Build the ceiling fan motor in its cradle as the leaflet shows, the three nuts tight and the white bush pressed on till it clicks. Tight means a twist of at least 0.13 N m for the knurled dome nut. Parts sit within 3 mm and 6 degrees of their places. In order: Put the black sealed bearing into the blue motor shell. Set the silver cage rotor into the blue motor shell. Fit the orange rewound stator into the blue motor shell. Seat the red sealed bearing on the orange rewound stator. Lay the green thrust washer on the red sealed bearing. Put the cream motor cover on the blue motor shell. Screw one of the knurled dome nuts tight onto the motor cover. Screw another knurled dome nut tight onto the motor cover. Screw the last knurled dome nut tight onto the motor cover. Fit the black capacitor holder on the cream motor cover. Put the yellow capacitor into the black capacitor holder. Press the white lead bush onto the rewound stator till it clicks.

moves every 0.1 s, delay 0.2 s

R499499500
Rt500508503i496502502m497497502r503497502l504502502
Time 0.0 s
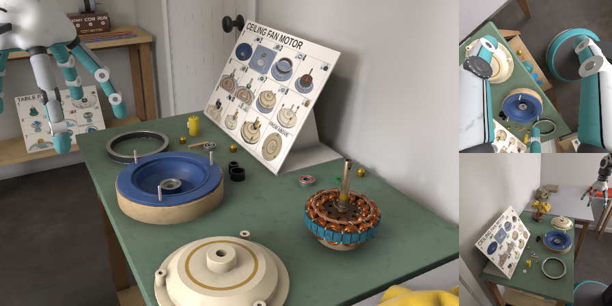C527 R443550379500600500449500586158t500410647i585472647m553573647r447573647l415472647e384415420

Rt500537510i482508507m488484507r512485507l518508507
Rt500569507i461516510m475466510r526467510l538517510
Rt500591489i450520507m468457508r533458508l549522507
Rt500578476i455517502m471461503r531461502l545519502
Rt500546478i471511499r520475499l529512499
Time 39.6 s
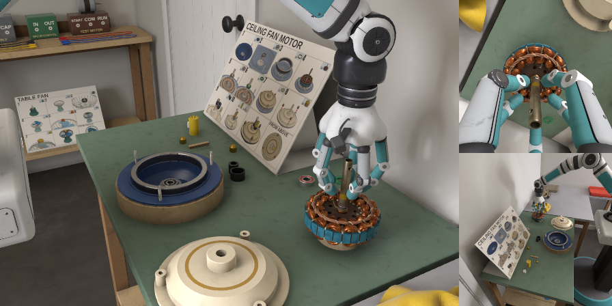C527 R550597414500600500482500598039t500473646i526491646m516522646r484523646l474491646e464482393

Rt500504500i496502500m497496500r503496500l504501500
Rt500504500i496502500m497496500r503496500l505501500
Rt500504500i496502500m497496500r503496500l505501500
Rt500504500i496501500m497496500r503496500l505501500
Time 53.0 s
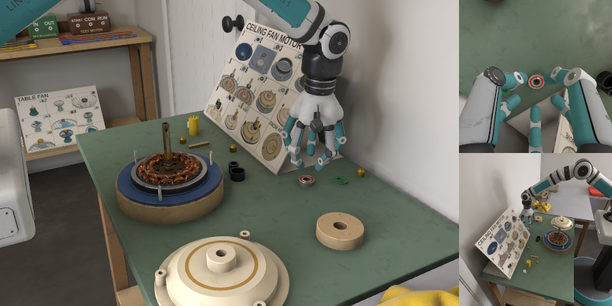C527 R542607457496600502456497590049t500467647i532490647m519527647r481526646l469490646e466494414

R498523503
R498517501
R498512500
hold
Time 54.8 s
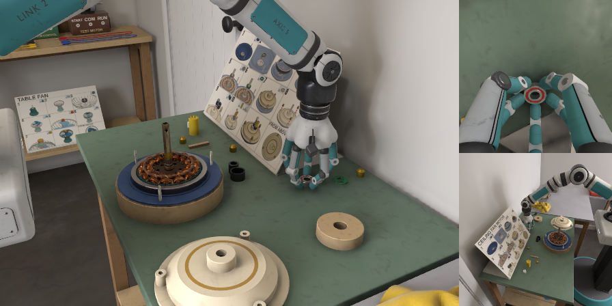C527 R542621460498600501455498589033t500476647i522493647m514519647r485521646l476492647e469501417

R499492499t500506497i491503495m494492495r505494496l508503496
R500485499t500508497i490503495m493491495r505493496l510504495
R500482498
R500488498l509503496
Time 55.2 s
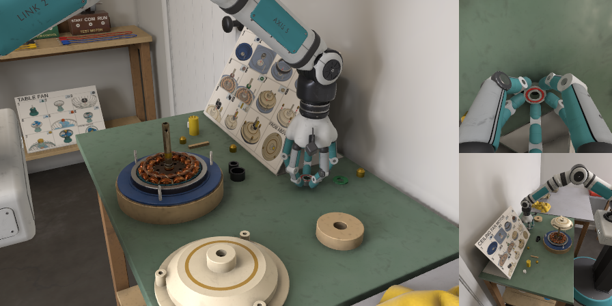C527 R541620460497600502455497589031t500477646i521493647m513518647r486520646l477492647e469501417

R500495499
Rm494491495
hold
R498496497
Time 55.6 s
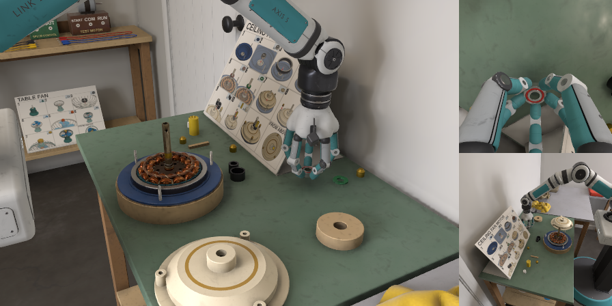C527 R542615460497600502455497589030t500477646i521494646m513518647r486520646l477493646e468498416

R492485489500499500500
R485473479500498500500
R474464475500497500500
R465462476500497500500
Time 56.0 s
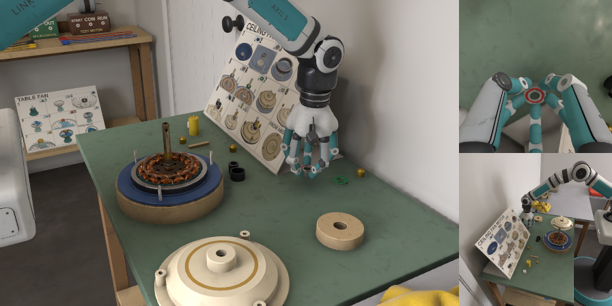C527 R540613458497600502455497589030t500477646i521494646m513518647r486520646l477493646e466495415

R456464481500497500500
R450468486500497500500
R447471490500497501500
R446473492499497501500
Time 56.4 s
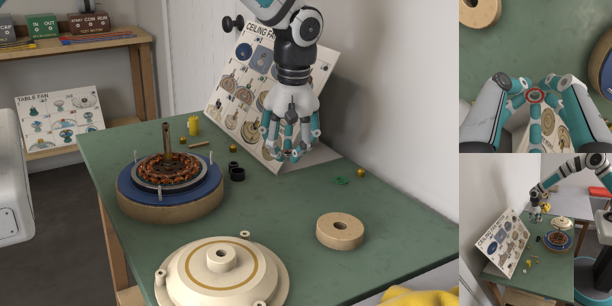C527 R526598449498600502451497587030t500477646i520494646m513518647r486520646l477493646e453477407

R446474493499497501500
R446474493500497501500
R446474493500498501500
R446475495500498501500
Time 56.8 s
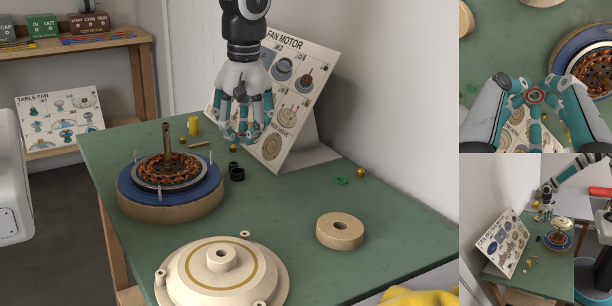C527 R506587445498600501447498585030t500477646i520494646m513518647r486520646l477493646e434463400

R447482504500497501500
R450491513
R462499517
R475503516
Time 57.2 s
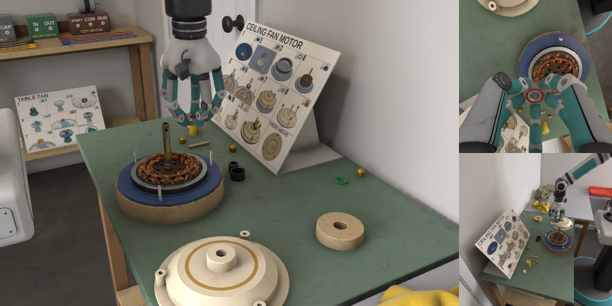C527 R480576444498600502444498583030t500477646i520494646m513518647r486520646l477493646e415456390

R488503510
hold
Ri492502497m495491496r504493496l509504496
hold
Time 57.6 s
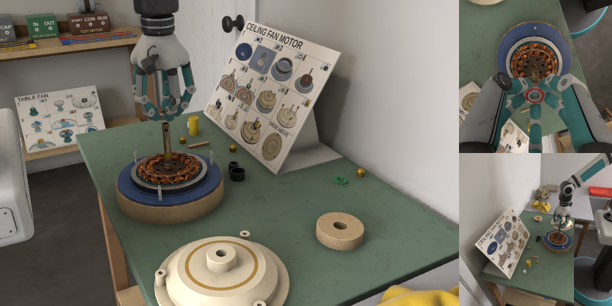C527 R468577450498600501443498582030t500477646i520494646m513518647r486520646l477492646e411456389

R500500500
R500505500
R500509500
R500510499
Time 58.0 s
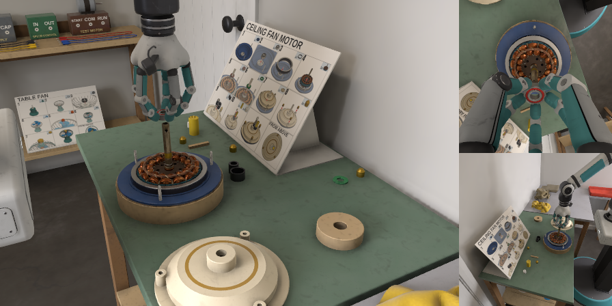C527 R468577450497600501444497582030t500477647i521493647m513518647r486520646l477493646e412456390

R500508498500500499500
R500505498
hold
hold
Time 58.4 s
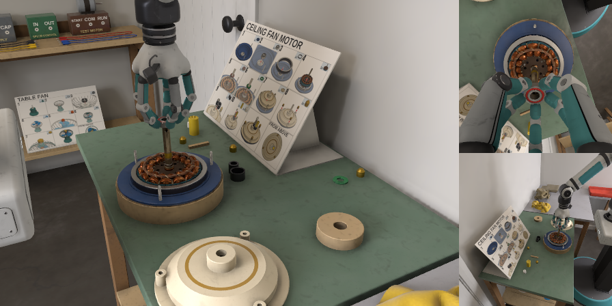C527 R468581451498600501443498582030t500477647i521493647m513518647r486520646l477493646e413456392

hold
R499512499
R499526499
R500532500499500501500
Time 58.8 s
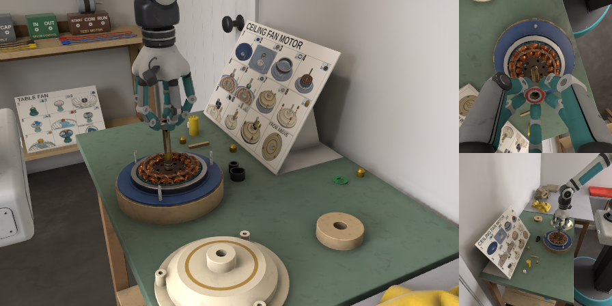C527 R468583451498600501444498582030t500477647i521493647m513518647r486520646l477493646e414456392

R500530499i491502496m494492495l509503496
R500526498
R500522498500500500500
R499516499
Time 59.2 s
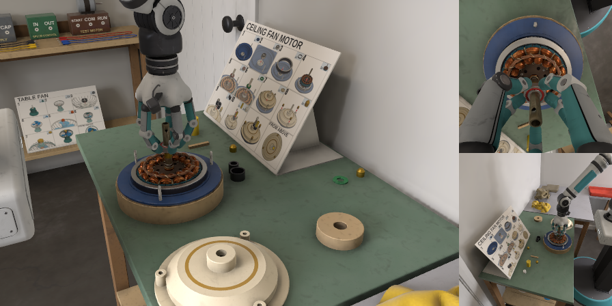C527 R468596451497600500443498582030t500477647i520493647m513517647r486520646l477493646e420459399

R499509499
R499503498
R500500498
hold
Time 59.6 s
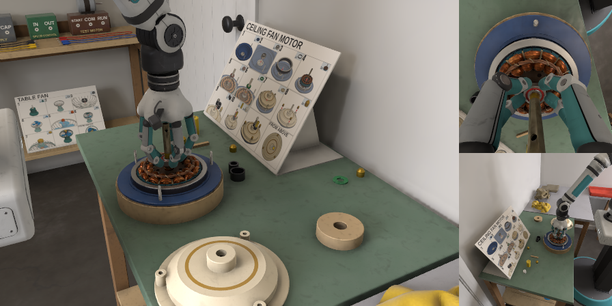C527 R468603451497600500443498582030t500477647i520493647m513518647r486520646l477492646e425461404

hold
Rt500505498i494502497m495494497r502495498l507502497
Rt500502499i498501499m498498499r501498499l502501499
Rt500499500i501500500m501500500r500501500l499500500
Rm501500500
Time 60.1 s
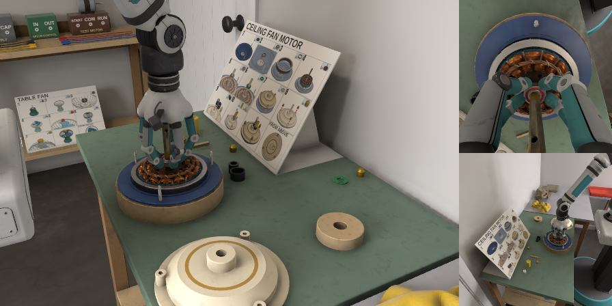C527 R468603450497600500443498582030t500477647i521493647m513518647r485520646l477492646e425461404

Rt500499500i501499500m501500500r500501500l499500500
Rt500499500m500501500r499501500
Rt500497500i503499500m502503500r498502500l497499500
Rt500494500i508498500m505507499r496505500l494498500
Rt500493500i508497500r495506501l493498500
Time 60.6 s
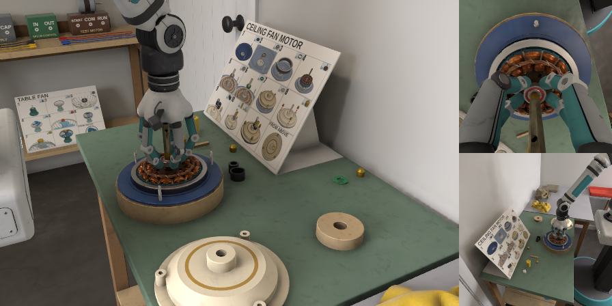C527 R468603450497600500443498582034t500475647i522493647m514519647r485521646l476492647e425461404

Rr497504501l496499500
hold
hold
R500498499
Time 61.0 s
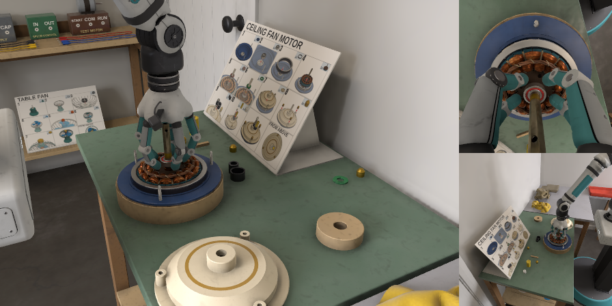C527 R468603450497600500443498582048t500468647i529490647m519525646r481526647l470490647e425461404

R500492499
R500485499
R500475498500500499500
R500467498
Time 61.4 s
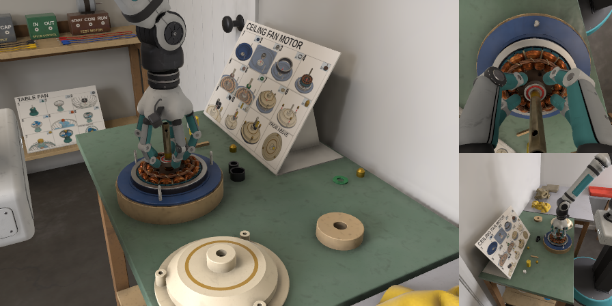C527 R468602451497600500443498582049t500468647i531490647m519526646r480527647l470490647e424461403

R499459499500500499500
R499456499500500499500
R499463499500500499500
R500475499
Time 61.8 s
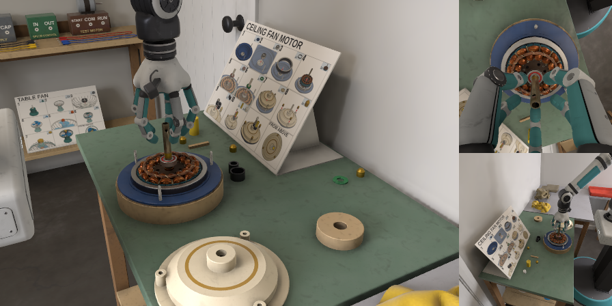C527 R468585450499600500444499583049t500468647i531490647m519526646r480527647l470490647e416457395

R500487499
hold
hold
hold
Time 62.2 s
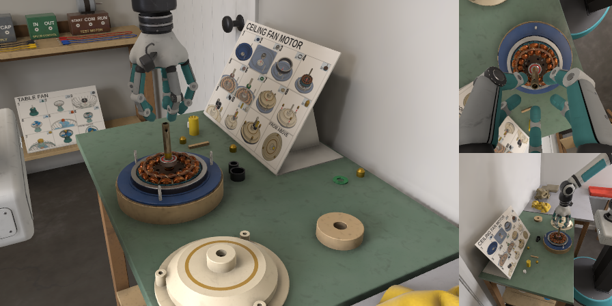C527 R468576450500600500444500583049t500468647i531490647m519526646r480527647l470490647e411455389

hold
Ri501500500m500501500l499500500
Rt500492503i513496503m505507503r496506503l488496503
Rt500473505i530491504m516522505r485521505l462488504
Rt500457503i566479492m527537503r474535503l438480495
Rt500452497i569478481m528539498r474536498l433478482
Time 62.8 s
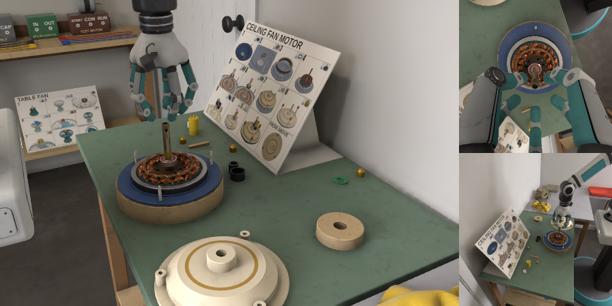C527 R468576450499600500444500583052t500466648i533489648m520527647r480528648l467489647e411456389

Rt500468495m520528495r480528495l452484479
Rt500483495r489516495
Ri509497492l490497491
hold
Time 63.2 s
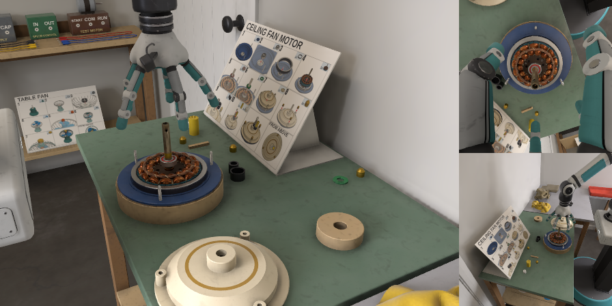C527 R468576450499600500444500583150t500415649i604466637m549568649r452565650l398467638e411456389

hold
R516499490500502500500t500506500m499499499r501499499
R533499480500505499500t500511501m497496500r503496500
R544500472500508500500t500513500m495493500r505493500
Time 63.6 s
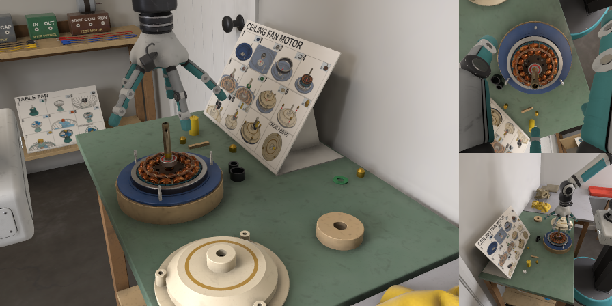C527 R468576450499600500444500583158t500409646i612464630m553573647r447573647l388464630e411456389

R549500469500509500500t500510500m494492500r505492500
R552501470500509499500t500507500m494492500r506491500
R554502473500509499500t500505500m494492500r506491500
R556506479500510499500m494491500r506491500
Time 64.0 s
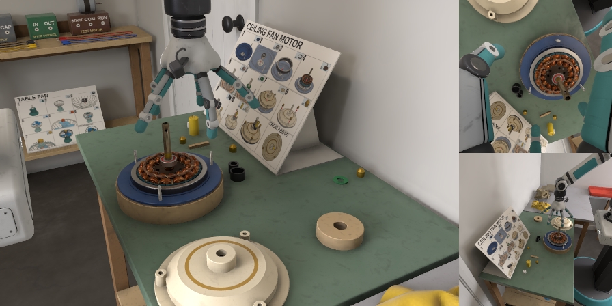C527 R483576442499600500451499587147t500422647i612464629m549567647r451567647l388464629e417457391

R558510487500510499500t500504500m494491500r506491500
R559513495499509499500t500505500m494491500r506491500
R559515501499509499500t500507500m494491500r507491500
R558517505500509499500t500508500m493491500r507491500
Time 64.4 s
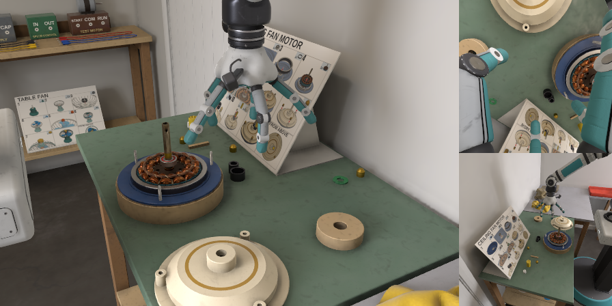C527 R510579432499600501466499594123t500429647i613464629m540555647r460555647l388464629e433462394

R556518508500510499500t500508500m493491500r507491500
R554520513500510498500t500508500m493491500r507491500
R550524518500510498500t500508499m493491499r507491499
R541529528500510499500t500507500m493490496r507491495
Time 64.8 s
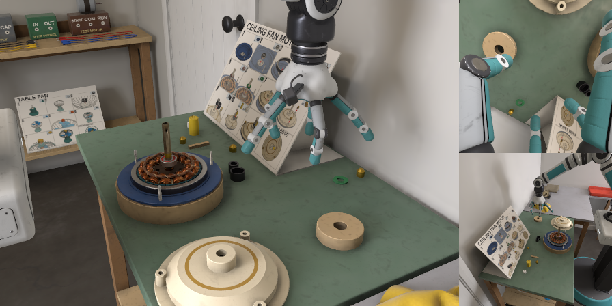C527 R536587434499600500479500598099t500438647i613464629m533545647r467545647l388464629e453475400

R531533537501510499500t500508500m493490492r507490491
R520534543501510499500t500510500m494491489r506491489
R512532544500509499500t500511497m494492489r506492490
R507526537500506499500t500511493m497497494r503496494
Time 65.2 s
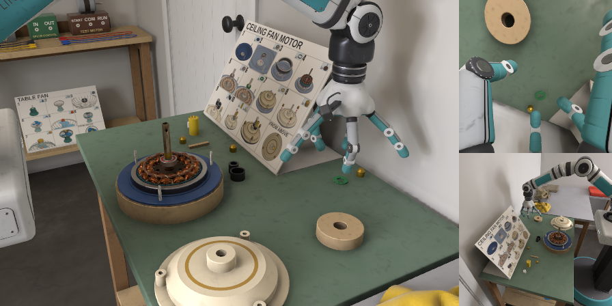C527 R553597443499600500493500600077t500446647i613464629m525535645r475535644l388464629e469494408

R504518526501504499500t500511490m497497497r503497497
R502508513501503499500t500511489
Rt500505494m499498499
R499499500t500503496r500499500
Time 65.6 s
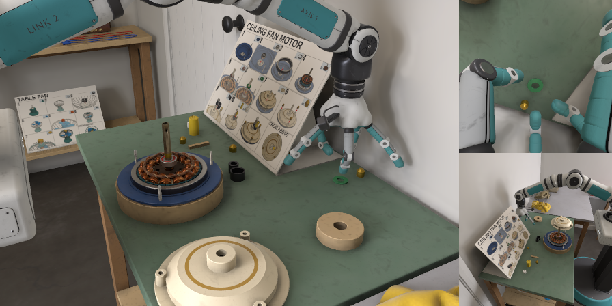C527 R558610459499600499504501600054t500459642i613464629m519526633r481526633l388464629e474510417

Rt500502499
Rt500502500r500499500
Ri498500502m498497499r502497499l500500501
R502506499t500501499i501500500m500499500r501500500l499500500
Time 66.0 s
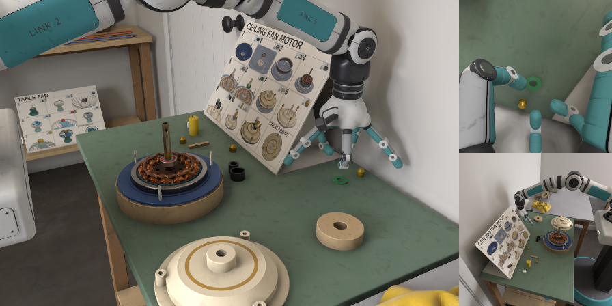C527 R559612462500600500506500600046t500468633i613464629m518525633r482524633l388464629e474511417

R505518500t500501498i500500501m499498499r501499499l501500501
R506525500t500501499i500500499m501501500r499501500l501500500
R503524500
R501518499i501500499l496499496
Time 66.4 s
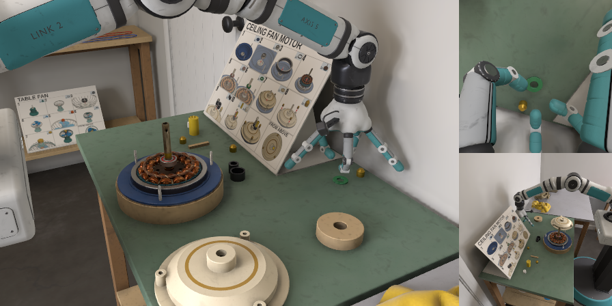C527 R560615462500600500506500600042t500469633i613463629m517523632r483523632l387463629e476515418

R499514499l496499496
R499509499
Rl496499496
Rl496499496
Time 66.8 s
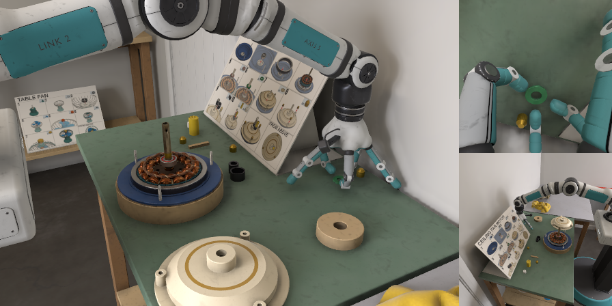C527 R561624462500600500506500600043t500470633i613463629m518524632r483524632l390464632e477522419

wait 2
Rt500504500m498498500r502498500l498499498
Rt500506500m497497500r503497500
hold
Rt500504500m497496500r503496500
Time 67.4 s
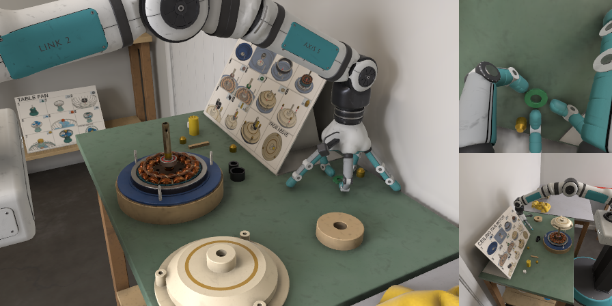C527 R561625462500600500506500600041t500472632i613464629m517523632r483523632l390464632e478522419

Rt500504500
Rm498496501r502496501
Rt500503500m498496500r502496500
Rm497496500r503496500
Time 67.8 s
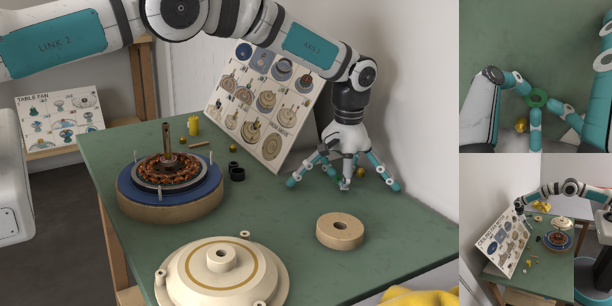C527 R561625462500600500506500600030t500478632i613464629m514519632r486519632l389464631e478522419

Rt500500499m499499499r501499499
Rt500502498i496501504m499498498r501498498l501500500
Rt500503498i494502505l504501503
Rt500504498i494502505m498498498r502498498l505502504
Ri494502505m498498499r502498499l504501503
Ri494502505l503501503
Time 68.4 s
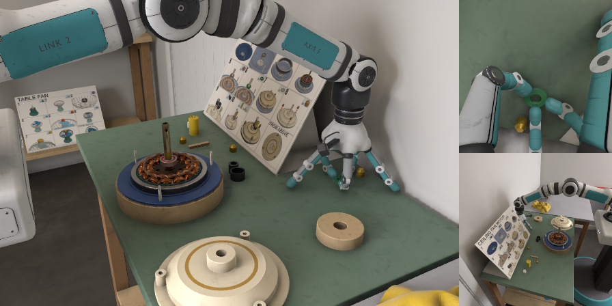C527 R561625462500600500506500600027t500478632i610464631m513517632r487517632l392465634e478522419

Ri494502505
R499499499i494502505l503501502
R499496499
R499494499
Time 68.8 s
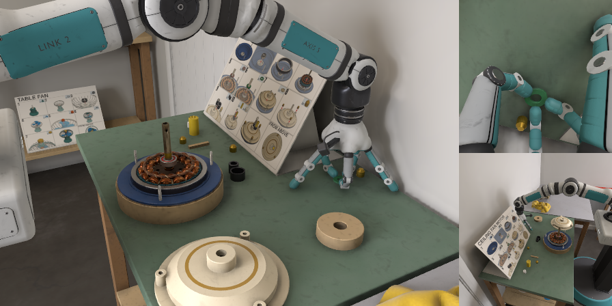C527 R561625462500600500506500600027t500479632i606466635m513518632r487517632l395466636e477522419

R499492499t500502499i498500501l505502503
R500489499l505502503
R500487499
R500488499i498501502l505501503
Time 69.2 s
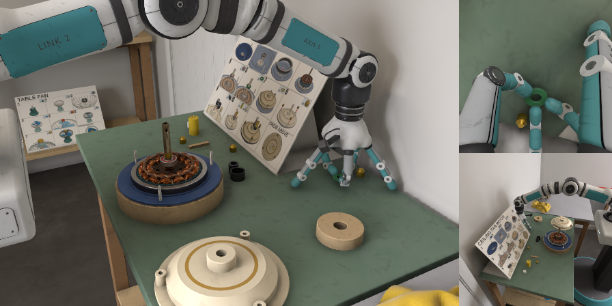C527 R561623462500600500506500600027t500479632i601467639m513518633r487517633l399467638e477521419

Ri496502503l505501503
hold
Ri499500500
hold
